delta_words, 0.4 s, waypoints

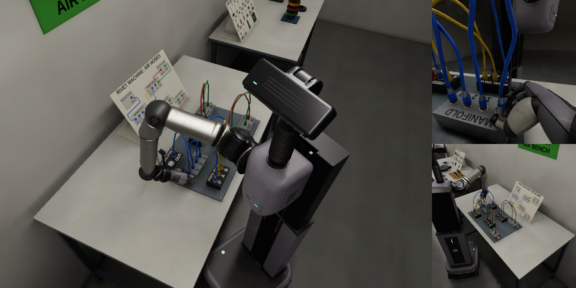R -71 1070 750, 41 65 64, 85 -4 -52, 2, tips 19 28 90, 16 49 92, 6 37 53, -8 36 47. Base. Camera 1118, 3 76 65, 100 -4 0

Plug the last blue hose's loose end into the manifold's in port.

R left 2 down 6 ccw 2 close 2t499525480i505475479m500500500r500499501 B500500500
